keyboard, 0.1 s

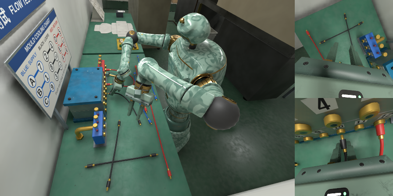R -199 729 697, -45 89 -9, -20 0 98, 17. L -17 494 344, -22 88 -42, -89 0 46, 34. Base. Camera 790, 6 74 67, 100 -9 0

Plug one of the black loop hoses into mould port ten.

R> a5 s1 x17
